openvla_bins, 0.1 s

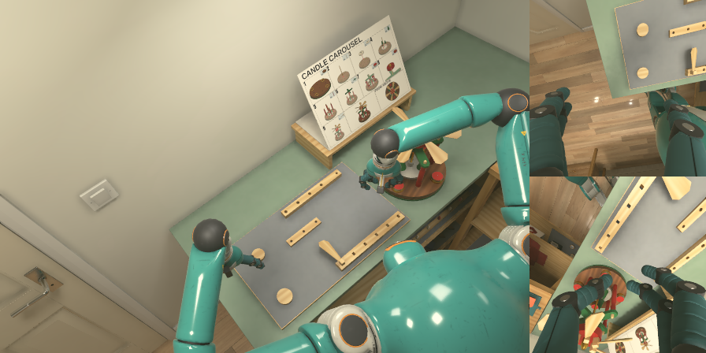R 347 23 1210, 21 44 87, -96 -7 27, 29, tips 0 -16 145, 12 41 146, -12 20 147. L -80 252 1030, 13 56 82, 92 -38 11, 126, tips 0 75 145, 12 -74 147, -12 -74 147. Base. Camera 1286, -14 -56 -82

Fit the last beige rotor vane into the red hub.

120 138 126 131 145 149 59 128 128 128 128 128 128 128 128 128 128 128 128 128 128 128 255 128 128 128 128 128 128 128 128 128 128 128 128
